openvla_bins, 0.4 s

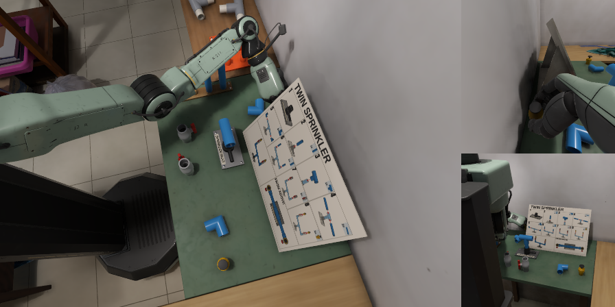R 199 -196 857, 61 26 75, 2 94 -35, 28, tips 19 30 149, 31 77 150, 8 78 150, -14 52 67. Base. Camera 821, -2 -35 -94

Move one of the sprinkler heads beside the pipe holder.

102 124 126 129 125 116 29 128 128 128 128 128 128 128 128 128 128 128 128 128 128 128
